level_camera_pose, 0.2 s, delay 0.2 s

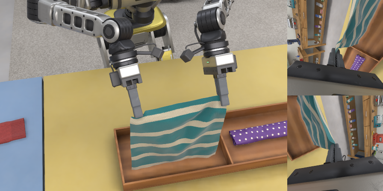R -13 697 541, 24 71 -67, 13 -70 -70, 2. L 209 704 584, 18 70 -69, -14 71 69, 2. Base. Camera 973, 0 76 65, 100 0 0
R497674385524571433513430430002 L552676396518570431486571569002 B500500500

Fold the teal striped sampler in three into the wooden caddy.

R496681389523575438515435426004 L552682400518575436486566573000
